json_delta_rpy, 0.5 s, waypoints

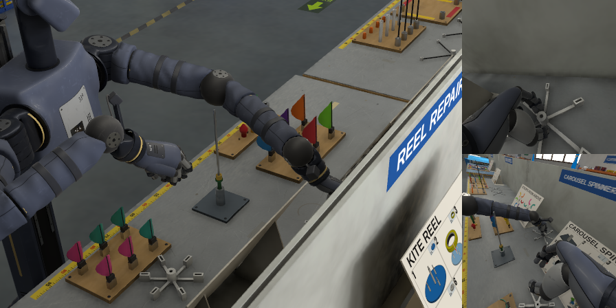R 418 -156 268, -17 38 -91, 91 42 0, 33, tips 15 23 124, 24 70 125, 6 70 125, -10 40 66, -21 39 59. L 777 49 30, 13 -32 -94, -93 -37 0, 33, tips 15 -23 124, 24 -71 126, 7 -71 125, -10 -40 66, -22 -39 59. Base. Camera 983 -1290 1139, -29 78 -55, 95 31 -5

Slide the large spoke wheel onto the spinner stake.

{"right": {"position": {"x": -0.2, "y": 0.3, "z": 0.2}, "thumb": {"thumb_x": 0.1, "thumb_y": -0.3, "thumb_z": 0.1}, "index": {"index_x": 0.0, "index_y": 0.2, "index_z": 0.0}, "middle": {"middle_x": 0.0, "middle_y": 0.2, "middle_z": 0.1}, "ring": {"ring_x": 0.0, "ring_y": 0.1, "ring_z": -0.1}, "little": {"little_x": 0.2, "little_y": 0.0, "little_z": -0.1}}, "left": {"position": {"x": 0.3, "y": -0.5, "z": -2.5}, "rotation": {"roll": 0.0, "pitch": -0.1, "yaw": 0.1}, "grip": 0.23, "thumb": {"thumb_x": 0.0, "thumb_y": -5.0, "thumb_z": 0.0}, "index": {"index_x": 0.0, "index_y": 6.0, "index_z": 0.0}, "middle": {"middle_x": 0.0, "middle_y": 5.4, "middle_z": 0.0}, "ring": {"ring_x": 0.0, "ring_y": -0.2, "ring_z": -0.5}, "little": {"little_x": 0.2, "little_y": 0.0, "little_z": 0.0}}}
